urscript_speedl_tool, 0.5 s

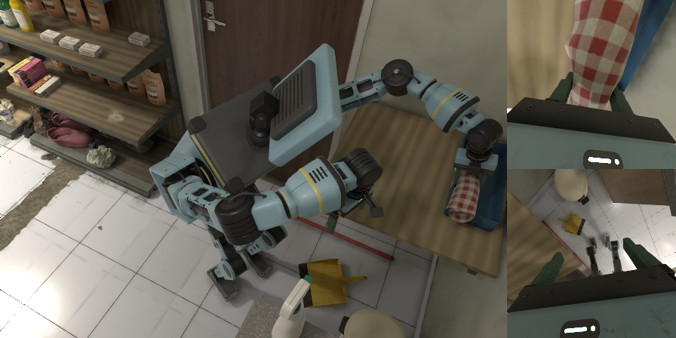R 257 909 593, 0 100 0, -77 0 -64, 110. L 705 1008 792, 16 98 -8, 88 -18 -44, 60. Base. Camera 1137, 0 77 64, 100 0 0

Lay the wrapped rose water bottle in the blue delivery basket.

speedl(in_tool([0.000, 0.000, 0.000, 0.00, 0.00, 0.00]), a=5) # right
rq_move(0) # right
speedl(in_tool([0.000, 0.000, 0.000, 0.00, 0.00, 0.00]), a=5) # left
rq_move(138) # left
set_base([0.022, 0.025, 0.002])
